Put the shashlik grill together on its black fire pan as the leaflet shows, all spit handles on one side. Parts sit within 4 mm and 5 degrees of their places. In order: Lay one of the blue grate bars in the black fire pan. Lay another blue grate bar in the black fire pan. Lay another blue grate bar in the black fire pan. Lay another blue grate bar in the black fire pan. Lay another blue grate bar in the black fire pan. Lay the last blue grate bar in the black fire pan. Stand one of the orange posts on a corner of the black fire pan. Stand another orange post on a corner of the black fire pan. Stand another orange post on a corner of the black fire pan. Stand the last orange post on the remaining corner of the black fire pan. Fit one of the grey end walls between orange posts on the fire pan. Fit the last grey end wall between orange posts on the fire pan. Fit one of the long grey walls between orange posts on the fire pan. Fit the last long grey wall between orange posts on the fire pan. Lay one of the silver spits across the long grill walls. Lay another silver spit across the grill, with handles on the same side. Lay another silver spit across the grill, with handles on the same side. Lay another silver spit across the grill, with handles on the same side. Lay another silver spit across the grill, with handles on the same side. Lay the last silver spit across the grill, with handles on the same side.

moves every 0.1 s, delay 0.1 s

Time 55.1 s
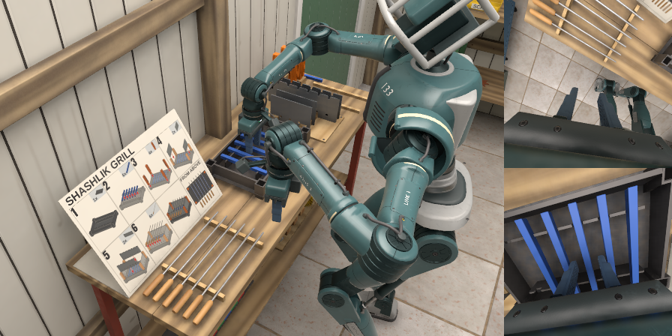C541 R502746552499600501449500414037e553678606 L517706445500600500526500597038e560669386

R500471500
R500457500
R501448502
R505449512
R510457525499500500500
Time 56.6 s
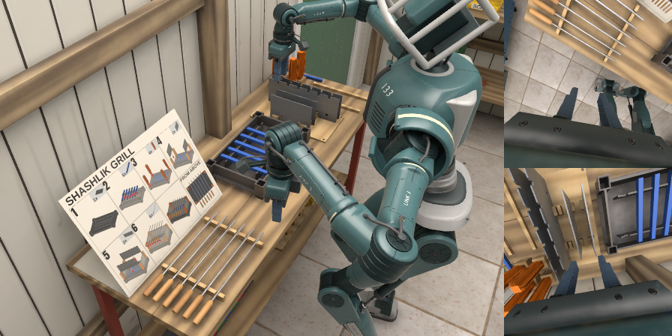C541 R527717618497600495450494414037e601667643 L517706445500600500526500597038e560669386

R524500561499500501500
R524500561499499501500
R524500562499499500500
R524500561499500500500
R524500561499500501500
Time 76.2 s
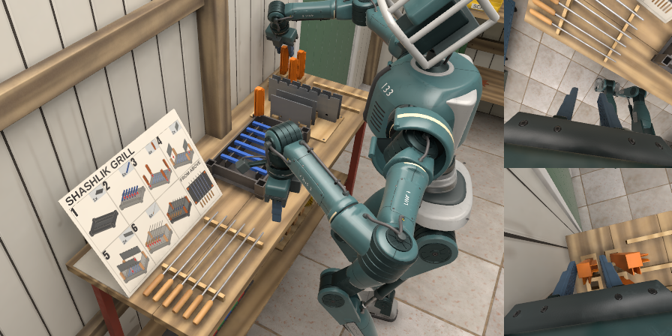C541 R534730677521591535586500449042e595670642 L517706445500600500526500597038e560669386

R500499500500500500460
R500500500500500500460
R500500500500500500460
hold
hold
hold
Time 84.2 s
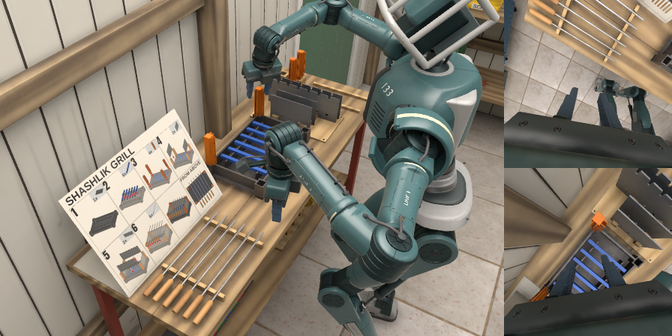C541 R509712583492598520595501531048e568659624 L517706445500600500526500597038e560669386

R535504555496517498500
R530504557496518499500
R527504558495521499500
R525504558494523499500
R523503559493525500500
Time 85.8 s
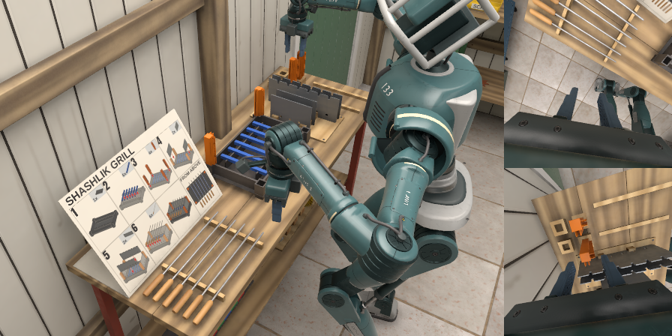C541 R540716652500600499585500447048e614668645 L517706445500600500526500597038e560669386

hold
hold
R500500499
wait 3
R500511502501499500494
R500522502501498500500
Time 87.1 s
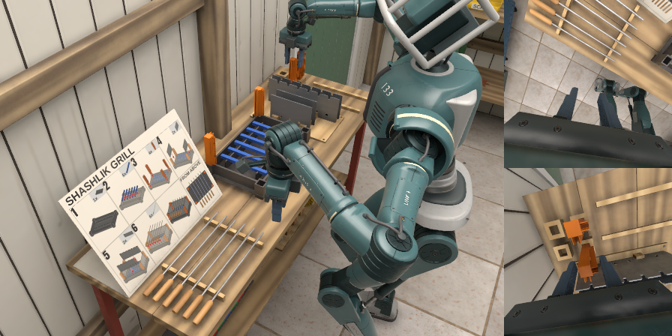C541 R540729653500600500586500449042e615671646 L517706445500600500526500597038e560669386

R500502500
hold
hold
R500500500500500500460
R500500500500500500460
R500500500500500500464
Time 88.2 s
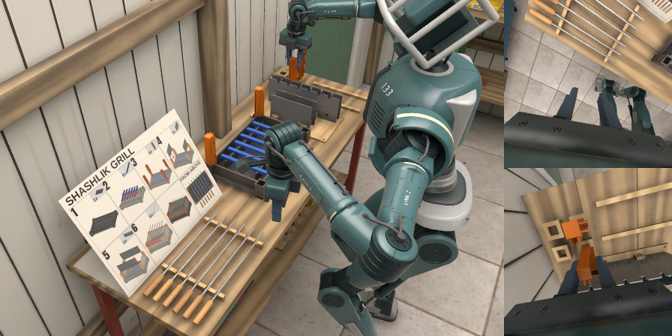C541 R540727653501600500586500449030e615670646 L517706445500600500526500597038e560669386

R500443497
R501443485500504501500e496485499
R502452471500510501500e498486499
R503469455501521500500e498491499
R503486444500531500500e497494499
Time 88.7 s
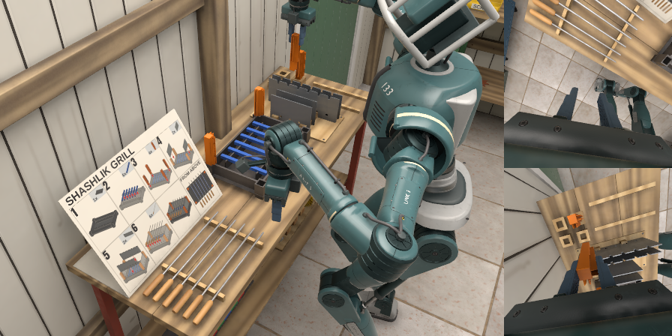C541 R540700644499600500579501439030e613663645 L517706445500600500526500597038e560669386

R503495441500535500500e495495499
R503498444500536500500e489495498
R503499447500537500500e488494498
R503499449499537500500
R503499448499537500500
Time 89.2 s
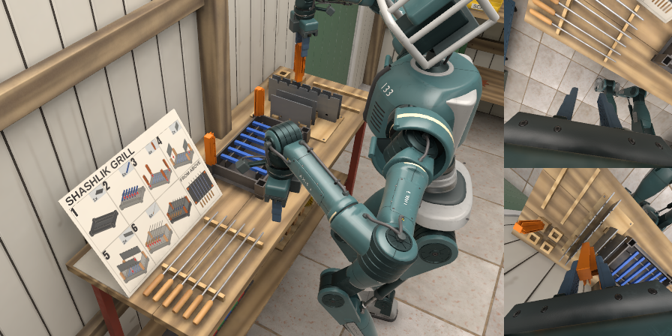C541 R542698613500600501525501403030e607660644 L517706445500600500526500597038e560669386

R503500446500537500500
R503501443500537500500
R502504441500535501500e467485487
R502517449500527500500e469492488
R502530461500517500500e473500489
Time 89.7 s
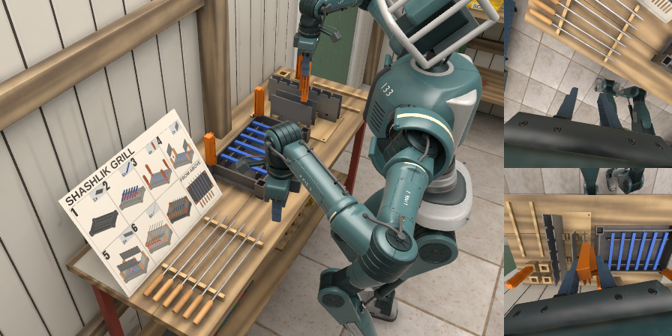C541 R544700583500600501460501408030e591655638 L517706445500600500526500597038e560669386

R502532478499508500500
R501525492
R500513499
R500503500
R500499500
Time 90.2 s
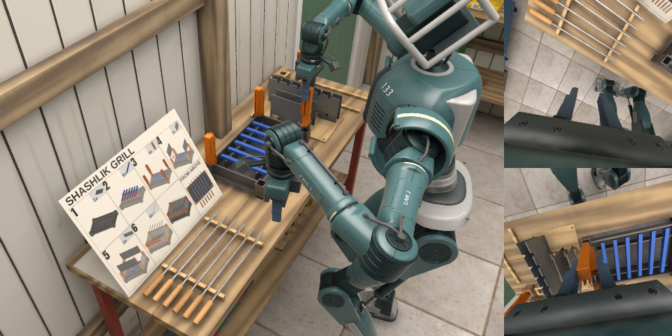C541 R544713575500600500450500413030e587658637 L517706445500600500526500597038e560669386

hold
R500500500
R499505500501501500500
R499510499
R500510499
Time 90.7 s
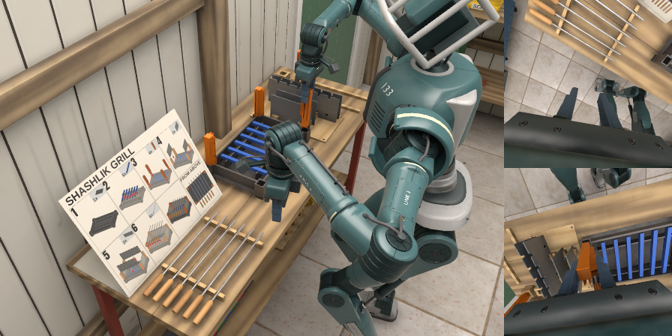C541 R544716575500600501449501414030e586659637 L517706445500600500526500597038e560669386

R500508500
R501507500
R501509500
R500515500
R500518500
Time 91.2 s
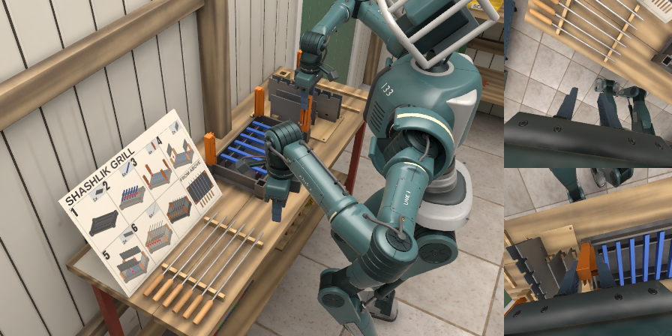C541 R544723575500600501449501414030e586662637 L517706445500600500526500597038e560669386

R500515500
R500509500
hold
R500500500
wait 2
R500498500
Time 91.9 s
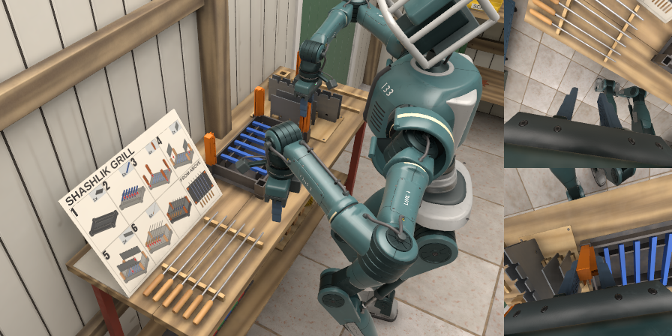C541 R544727575500600501449501414030e585665637 L517706445500600500526500597038e560669386

hold
hold
hold
R500500500500500500518
hold
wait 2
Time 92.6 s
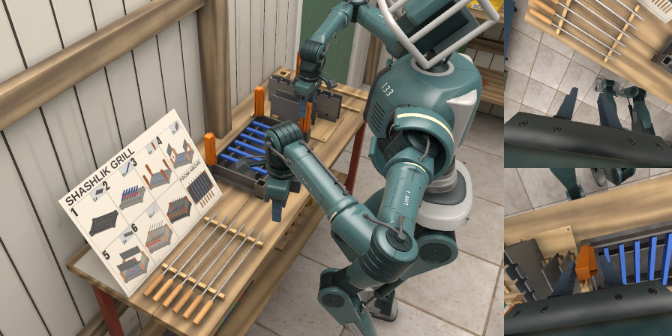C541 R544727575500600501449501414048e585665637 L517706445500600500526500597038e560669386

R500496500
R500485500
R500474504
R501467515
R501470530
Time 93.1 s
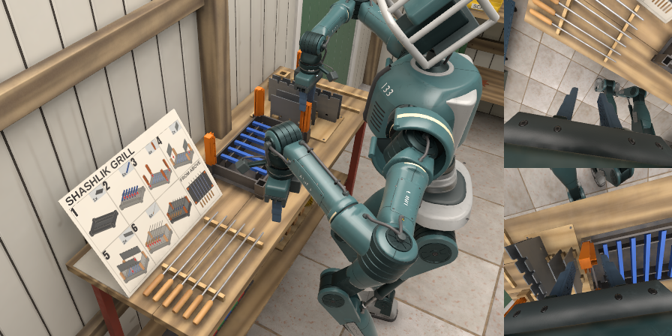C541 R544717577500600501449501414048e588661638 L517706445500600500526500597038e560669386

R501485547
R501498558
R501503562
R501503561500501500500
R501503561e533505505
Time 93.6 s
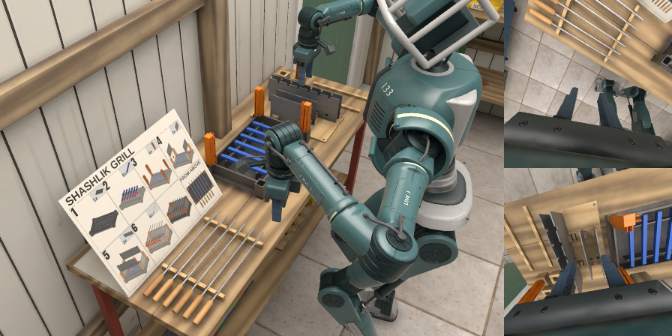C541 R545714608500600500449500414048e610665645 L517706445500600500526500597038e560669386

R501503562500500500500
R501502562
R501502562
R501503561500500500500
R501503560
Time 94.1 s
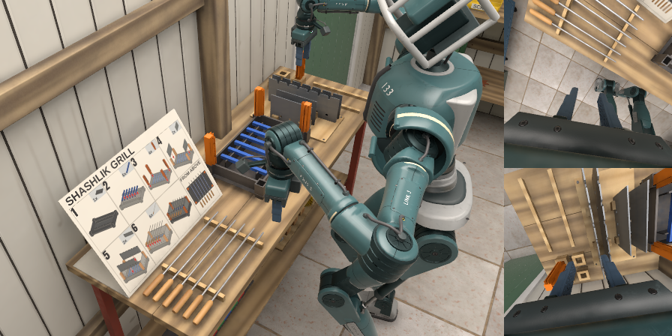C541 R546715642500600499449499414048e620667646 L517706445500600500526500597038e560669386

R501502556
R500502548
R499501536
R499500522
R499500509
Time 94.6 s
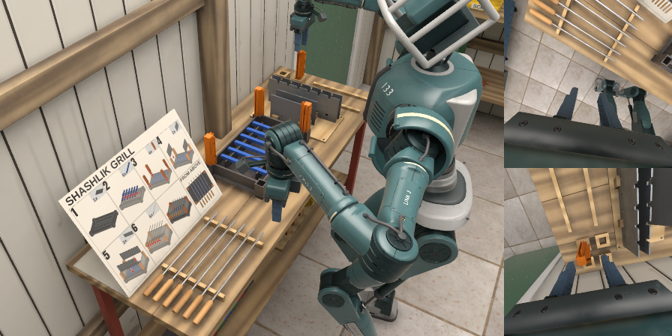C541 R546716665500600499449499414048e619668646 L517706445500600500526500597038e560669386

hold
hold
hold
hold
R500511501500500500494
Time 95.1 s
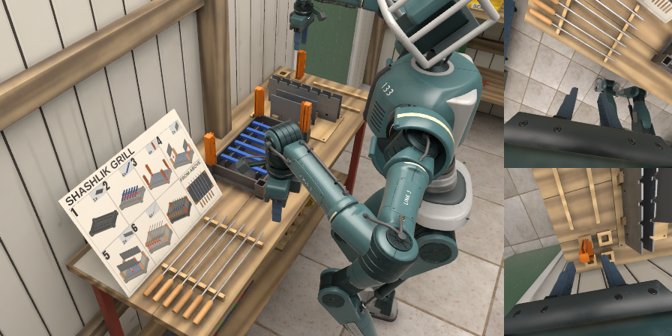C541 R546716666500600500449500414048e618668646 L517706445500600500526500597038e560669386

R501522501
R501526501
R500523501e500501500 Le500501500
R500518500
R500512500
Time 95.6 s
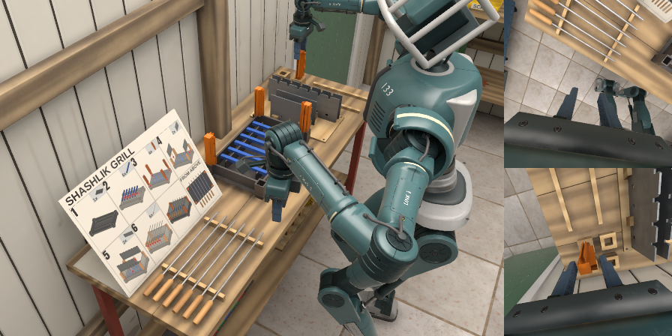C541 R546728666500600500449500414042e619669646 L517706445500600500526500597038e560669386

R500507500
hold
hold
hold
R500500500501500500460
R500500500501500500460
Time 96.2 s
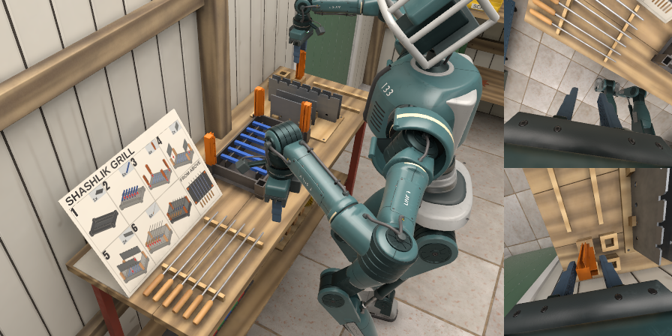C541 R546730666500600500449500414041e619670646 L517706445500600500526500597038e560669386

R500500500500500500463
hold
hold
hold
R500492500
R500479500
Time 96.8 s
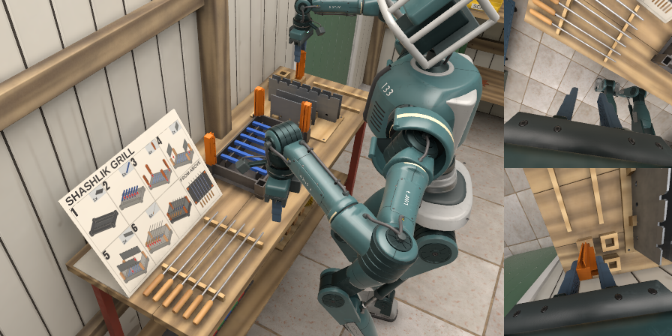C541 R546730666500600500449500414030e619670646 L517706445500600500526500597038e560669386

R500461500
R500446499
R498442491500498500500
R494447478500494500500
R490460462500486500500
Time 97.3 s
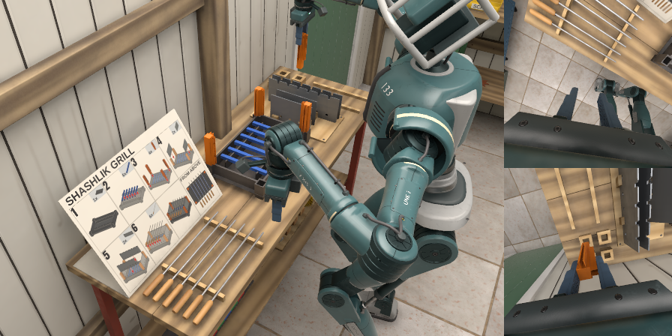C541 R546706664500600500451500413030e617665645 L517706445500600500526500597038e560669386

R486478446500477500500e492489498
R484491437500470500500
R484496436500466500500
R484499437500464500500
R485500440500463500500
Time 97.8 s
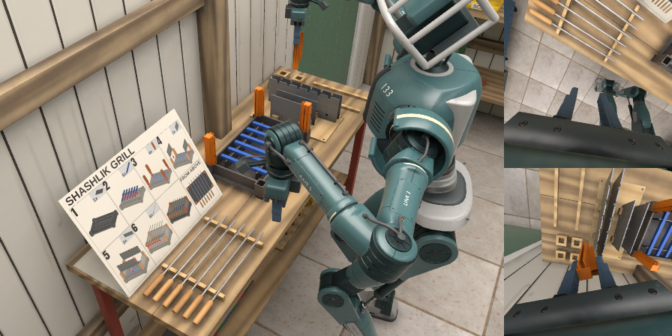C541 R538698633500600501500501400030e609661644 L517706445500600500526500597038e560669386

R486499443500463500500
R486498446500464500500
R487499448499464500500
R487499449499464500500e469492488
R487499450500463500500e467491485
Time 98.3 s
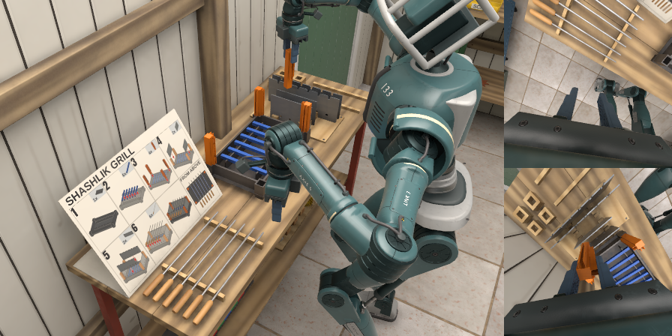C541 R530698602500600500564500423030e592657639 L517706445500600500526500597038e560669386

R487498451500464500500e466494483
R487499450500464500500e465495480
R487498450500464500500e465495477
R488498450500464500500e465497474
R487498449500464500500e466497471
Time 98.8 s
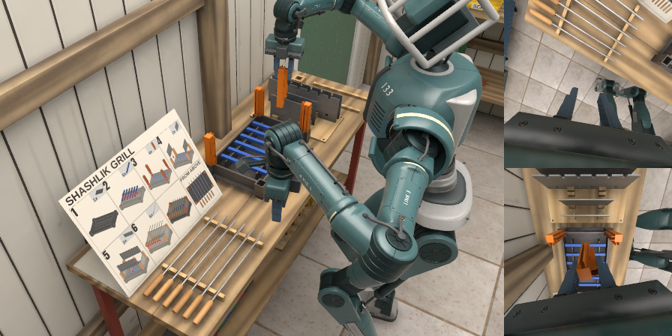C541 R523698575500600500599500483030e572655627 L517706445500600500526500597038e560669386

R487498448499464500500e466498467
R486498446499464500500e467498463
R485499443500464501500e467497456
R485498439500464501500e469498451
R485499437500465500500e472501447
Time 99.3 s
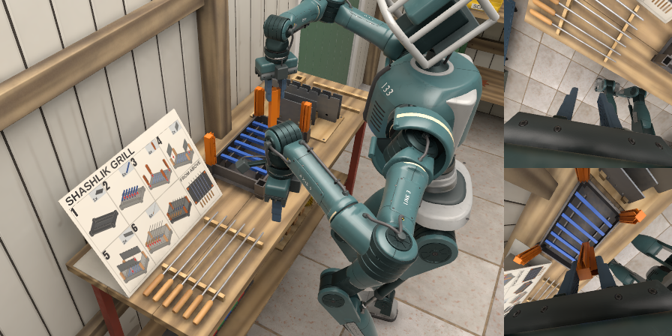C541 R515698544500600500587500550030e554654604 L517706445500600500526500597038e560669386

R484500435500467500500e476501442
R485510441499473500500e481505445
R488524454499482500500
R492532471500490501500
R496529487500496501500
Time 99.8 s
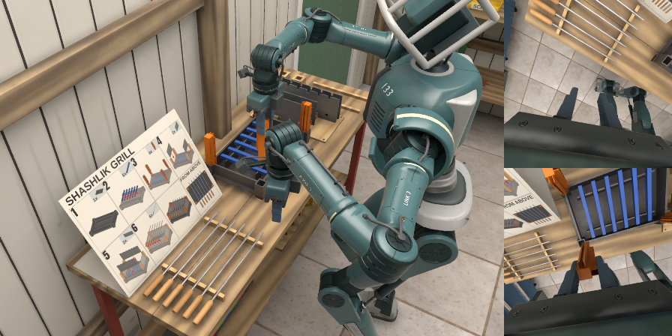C541 R508706514501600500552500585030e544659578 L517706445500600500526500597038e560669386

R499519498
R500508502
hold
hold
R500498500
R500502500
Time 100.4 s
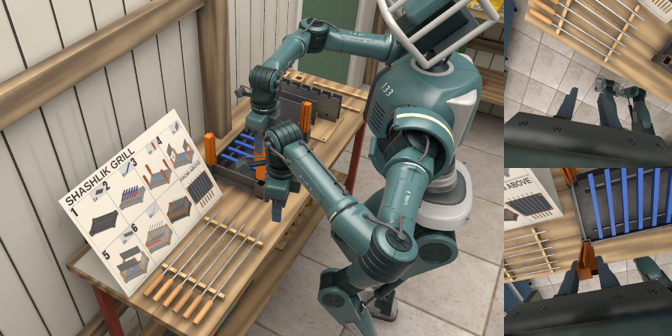C541 R508713512500600500551500586030e544662578 L517706445500600500526500597038e560669386

R501508499
R502511499
R501509500
R500507500500501500500
R500508500
